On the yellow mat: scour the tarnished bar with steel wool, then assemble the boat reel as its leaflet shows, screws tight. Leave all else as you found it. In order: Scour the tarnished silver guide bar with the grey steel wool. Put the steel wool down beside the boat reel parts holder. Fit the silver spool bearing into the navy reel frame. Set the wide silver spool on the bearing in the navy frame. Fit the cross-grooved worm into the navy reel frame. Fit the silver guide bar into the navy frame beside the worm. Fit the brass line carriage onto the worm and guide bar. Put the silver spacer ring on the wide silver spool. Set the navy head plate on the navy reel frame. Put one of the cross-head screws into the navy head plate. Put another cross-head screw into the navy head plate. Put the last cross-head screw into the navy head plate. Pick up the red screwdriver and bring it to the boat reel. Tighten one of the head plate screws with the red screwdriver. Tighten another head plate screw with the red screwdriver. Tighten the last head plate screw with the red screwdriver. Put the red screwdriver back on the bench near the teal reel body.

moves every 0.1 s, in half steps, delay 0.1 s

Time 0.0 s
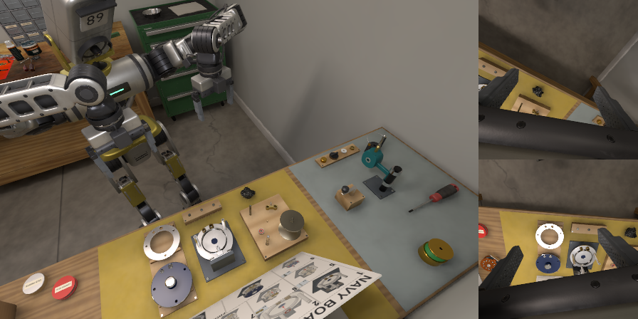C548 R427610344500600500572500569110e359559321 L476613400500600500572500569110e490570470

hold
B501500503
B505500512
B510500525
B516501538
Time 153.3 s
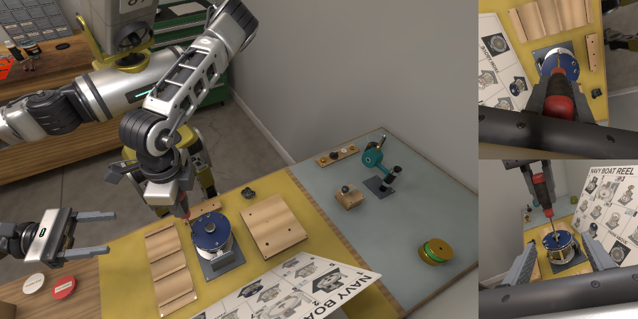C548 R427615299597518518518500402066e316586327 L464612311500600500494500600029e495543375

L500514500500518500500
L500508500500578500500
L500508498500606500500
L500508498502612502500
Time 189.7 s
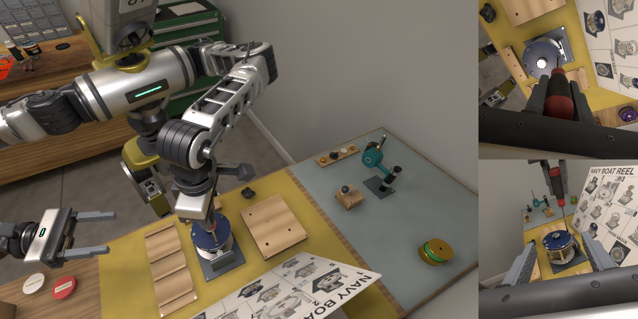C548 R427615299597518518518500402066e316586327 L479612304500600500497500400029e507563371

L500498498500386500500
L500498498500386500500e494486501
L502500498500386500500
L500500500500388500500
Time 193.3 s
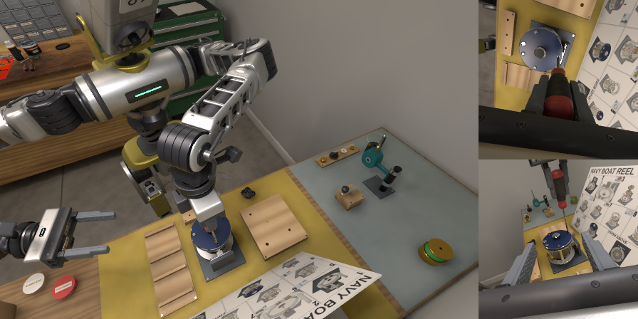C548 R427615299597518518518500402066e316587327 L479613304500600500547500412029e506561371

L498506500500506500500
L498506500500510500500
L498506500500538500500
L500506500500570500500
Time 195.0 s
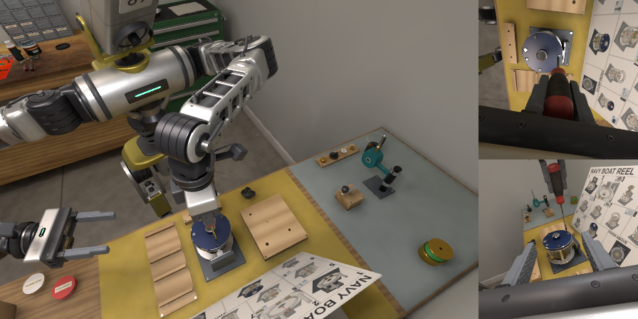C548 R427615299597518518518500402066e316587327 L479609305500600500540500408029e507560372

L505500529500398500500e518480522
L505498533500398500500e519476526
L504500537500400500500e521476528
L506500539500400500500e519474530
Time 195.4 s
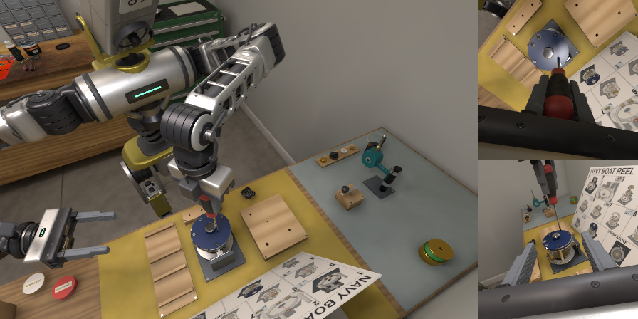C548 R427615299597518518518500402066e316587327 L480609312500600500591499460029e510555376

L506500537500398502500e517472532
L507498535500398502500e513472529
L505498533500398500500e507472527
L503500528502398500500e502474524
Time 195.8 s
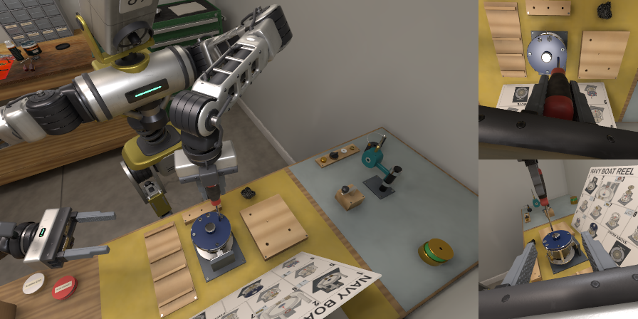C548 R427615299597518518518500402066e316586327 L481609319500600499595500532029e514550383

L502500520502398500500e496474518
L503498512500406500500e493476513
L501500506500440500500
L502500502500478500500
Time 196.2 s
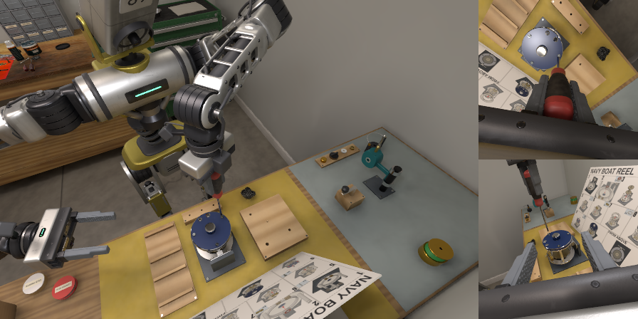C548 R427615299597518518518500402066e316586327 L482609323500600500552500585029e513544387

hold
hold
L500504500500462500500
L502510500500422500500
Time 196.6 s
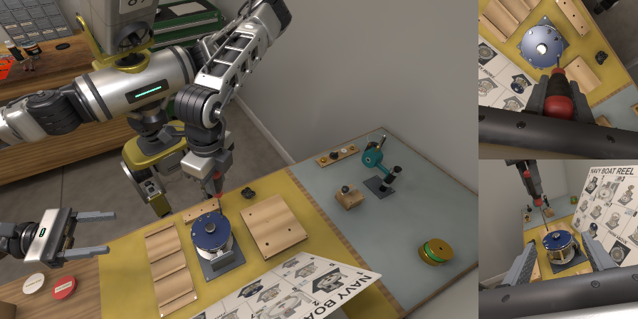C548 R427615299597518518518500402066e316587327 L482610323500600500546500589029e513543387

L502508502500406500500e481476504
L500504502500410500500
L500508502500426498500
L500514500500456498500
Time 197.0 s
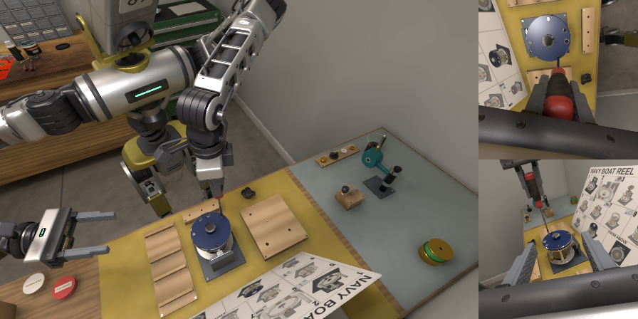C548 R427615299597517518518500402066e316586327 L482611324500600500483500599029e510540388

L500512498498520500500
L500506500500578500500e517520496
L500506498500606500500
L500506498500612500500e521528494
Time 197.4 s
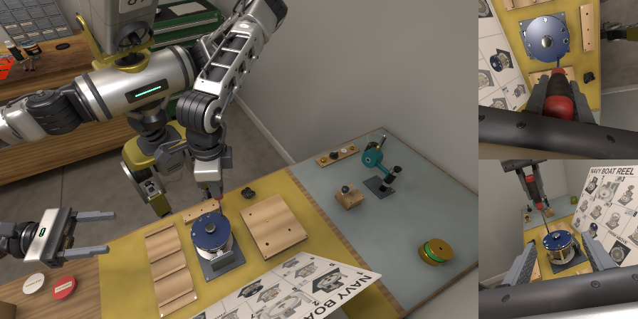C548 R427615299597518518518500402066e316586327 L482613323500600500507500600029e511541387

L500506498500614500500
L500506498500616500500e519528494
L500506498500614502500
L500506498500614502500e517528494
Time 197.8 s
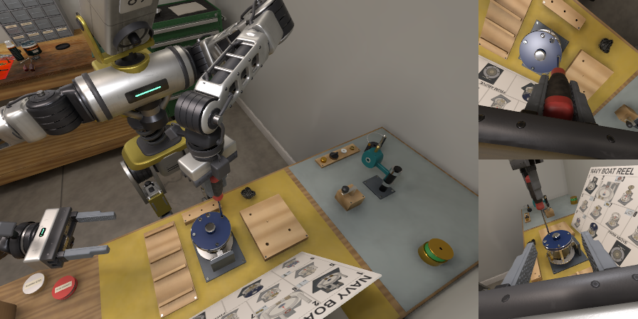C548 R427615299597518518518500402066e316586327 L482613323500600500578500563029e515546386

L500506498500614500500
L498506500500614500500e513524495
L498506500500614500500
L500506500500614500500
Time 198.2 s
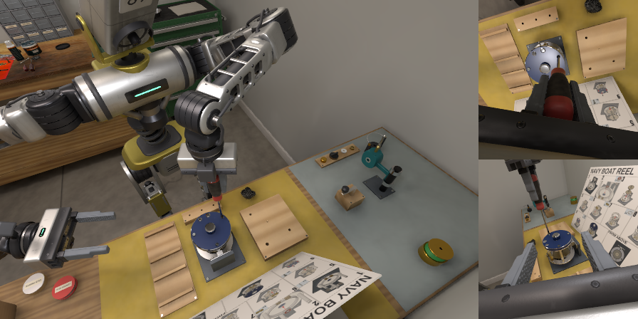C548 R427615299597518518518500402066e316586327 L481613323500600500599500487029e518551385

L500506500500614500500e510524497
L500506500500616500500
L500506502500616500500e508520497
L500506502500614500500
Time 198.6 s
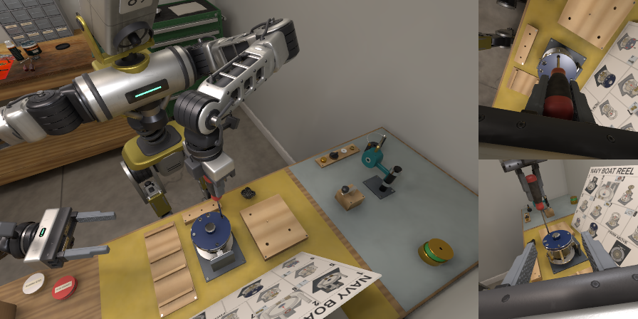C548 R427615299597518518518500402066e316587327 L481613323500600500557500418029e520556384

L502506502500614500500
L502506502502614500500e506520497
L502506500502614500500
L502506502500614500500
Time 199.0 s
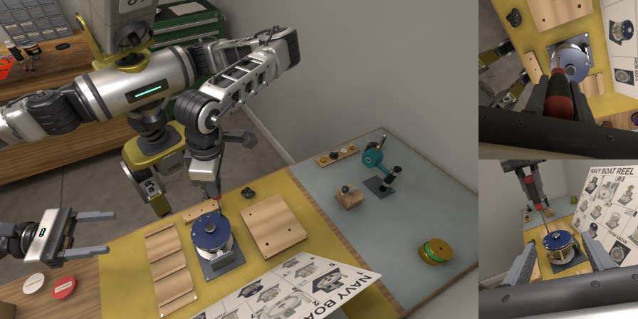C548 R427615299597518518518500402066e316586327 L481613324500600500480500402029e521560384

L502506502500614500500e506518499
L504506500500614500500
L504506500502614500500e502514496
L504506500502606500500
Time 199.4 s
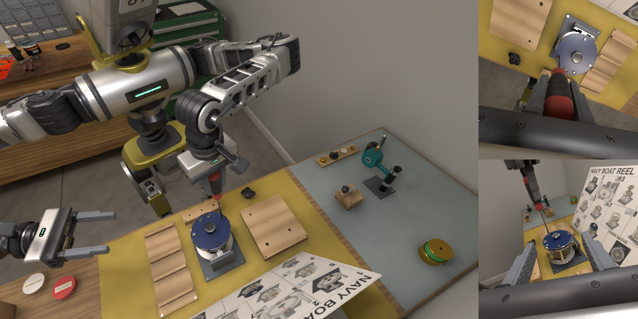C548 R427615299597518518518500402066e316587327 L481613324500600500415500448029e522564383

L502506500500568500500
L502506500500528500500
hold
hold
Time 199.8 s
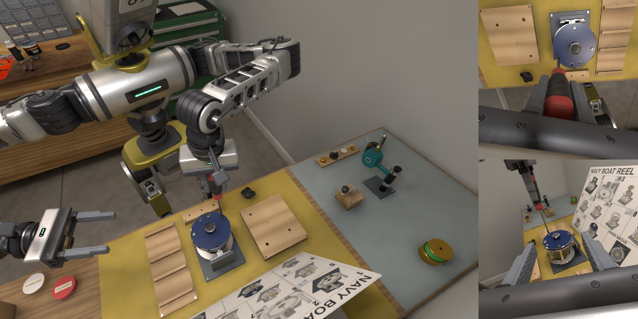C548 R427615299597518518518500402066e316586327 L482613324500600500401500486029e523566383

L500498500500482500500
L500490500500458500500
L498488500500428500500e496480504
L498494500500402500500e494478501
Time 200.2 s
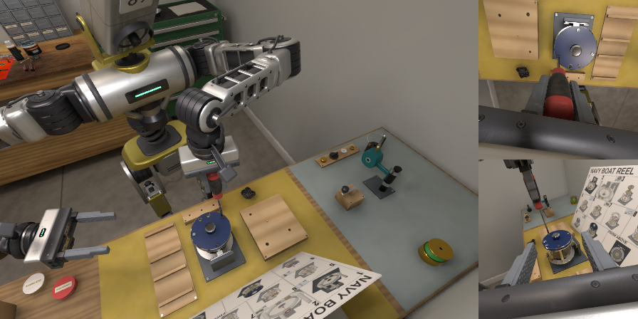C548 R427615299597518518518500402066e316587327 L482612324500600500406500465029e523565383

L498498498500390498500
L498500498500386500500
L500498498500386500500e494482503
L500500500500386500500
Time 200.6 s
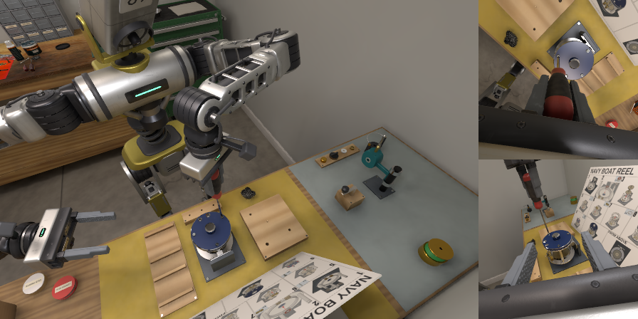C548 R427615299597518518518500402066e316586327 L481611324500600500460500408029e522562383

L498498498500386500500e493478505
L500500498500386500500
L502500498500388500500e492478503
L500500498500388500500
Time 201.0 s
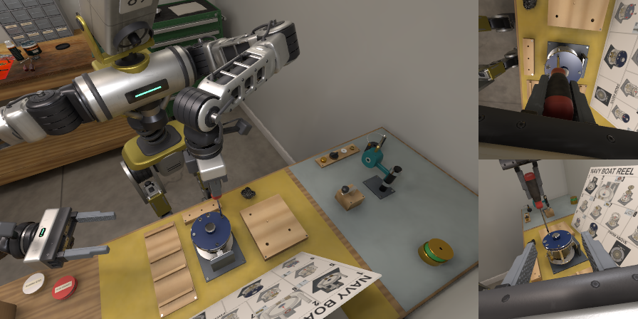C548 R427615299597518518518500402066e316587327 L481611323500600500541500409029e520557384

L500498498500386500500
L502500500500386500500e491478505
L502498500500386500500
L502498500500386500500e487474505
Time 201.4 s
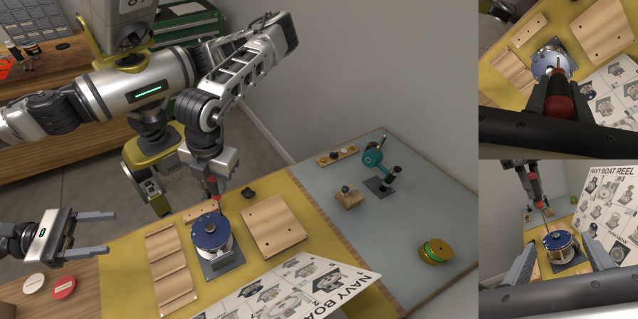C548 R427615299597518518518500402066e316587327 L482611323500600500595500469029e518553385

L502500498500386500500
L502500500500386500500
L502500502500388500500e485474507
L502498502500388500500
